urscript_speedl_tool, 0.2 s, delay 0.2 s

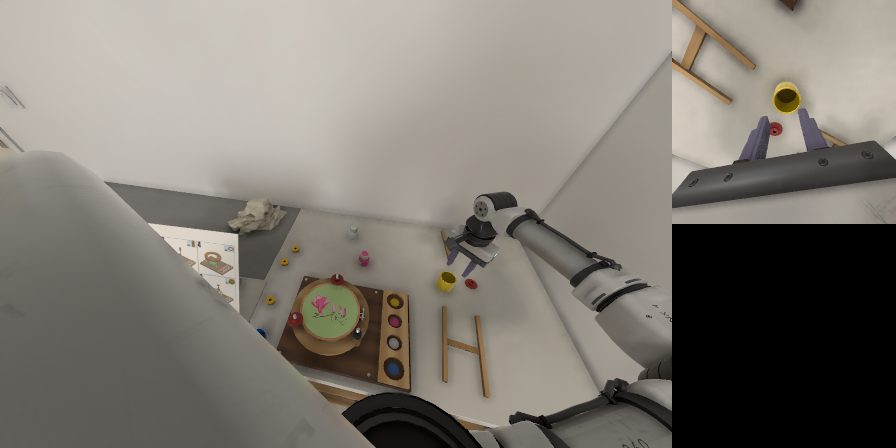R 360 541 398, 0 100 0, -56 1 83, 40. Base. Camera 647, 0 68 73, 100 0 0

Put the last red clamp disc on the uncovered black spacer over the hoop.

speedl(in_tool([-0.105, -0.060, 0.115, -0.01, 0.03, 0.05]), a=5)
rq_move(162)
set_base([0.000, 0.000, 0.00])
